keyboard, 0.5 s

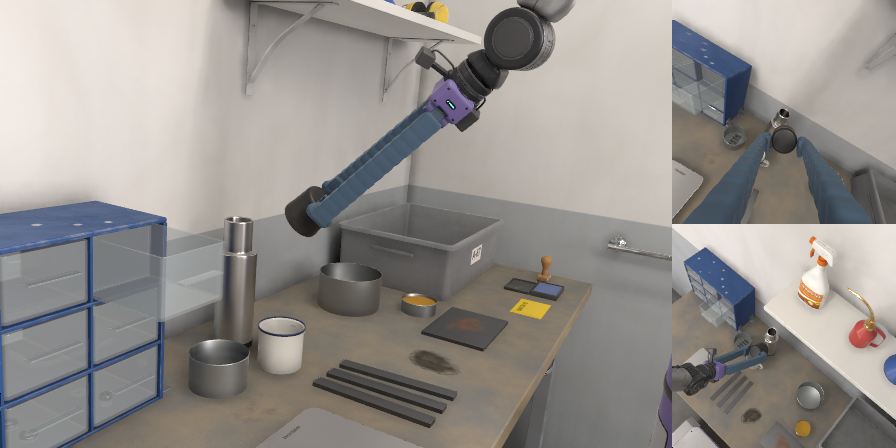R 7 197 1071, -61 69 39, 24 -31 92, 67. Camera 513, 2 22 98, 100 -8 0

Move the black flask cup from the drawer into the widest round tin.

> d35 f53 w100 k1 e8 l1 x17
